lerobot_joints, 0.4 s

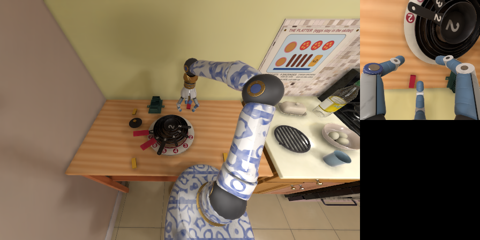R joints 26 40 58 87 -31 73 -26, 540 109 174, -5 5 -100, 48 88 3, 74, tips 0 -45 147, 39 23 146, -39 23 146. Torso joints 569. Base. Head 0 52. Camera 16 151 707, 62 0 -78, 0 -100 0
{"j1.pos": 26.3, "j2.pos": 40.4, "j3.pos": 58.0, "j4.pos": 86.7, "j5.pos": -30.9, "j6.pos": 72.9, "j7.pos": -26.2, "grip.pos": 52, "thumb_x.pos": 0.0, "thumb_y.pos": -44.9, "thumb_z.pos": 146.9, "index_x.pos": 38.8, "index_y.pos": 22.6, "index_z.pos": 146.4, "middle_x.pos": -38.9, "middle_y.pos": 22.7, "middle_z.pos": 146.4, "t1.pos": 568.7, "forward.pos": 0.0, "left.pos": 0.0, "turn_left.pos": 0.0, "pan.pos": 0.0, "tilt.pos": 51.6}

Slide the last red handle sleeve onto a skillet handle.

{"j1.pos": 18.4, "j2.pos": 51.5, "j3.pos": 53.8, "j4.pos": 67.8, "j5.pos": -39.5, "j6.pos": 76.3, "j7.pos": -37.2, "grip.pos": 52, "thumb_x.pos": 0.0, "thumb_y.pos": -44.3, "thumb_z.pos": 146.9, "index_x.pos": 38.3, "index_y.pos": 22.1, "index_z.pos": 146.5, "middle_x.pos": -38.8, "middle_y.pos": 22.1, "middle_z.pos": 146.4, "t1.pos": 568.9, "forward.pos": 0.1, "left.pos": 0.2, "turn_left.pos": 0.0, "pan.pos": 0.0, "tilt.pos": 51.6}
